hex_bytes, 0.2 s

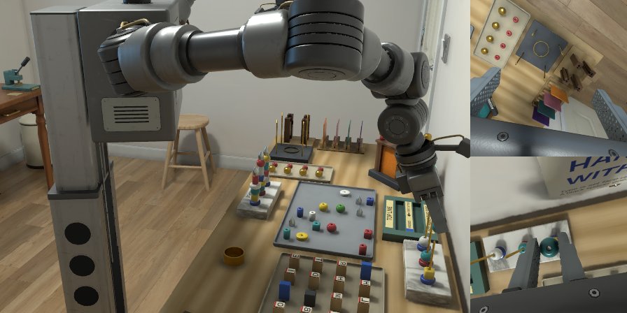R 374 435 785, 40 91 -12, -28 0 -96, 23. L 155 258 1539, 0 100 0, -6 0 100, 110. Camera 592, 0 36 93, 100 0 0

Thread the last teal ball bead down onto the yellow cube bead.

7A07F28968127E5808D6B800800800800800800000
